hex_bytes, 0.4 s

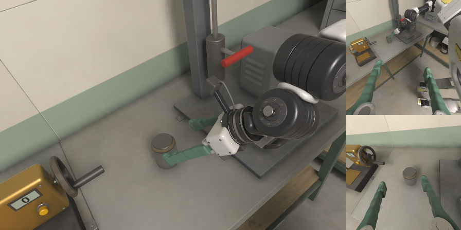R -41 425 361, -70 60 39, 52 5 85, 104. L 70 164 -234, 4 60 80, 97 17 -18, 124. Camera 1449, -11 68 73, 99 15 0

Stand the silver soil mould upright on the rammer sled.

6A38A698C68280587D294800800800800800800000
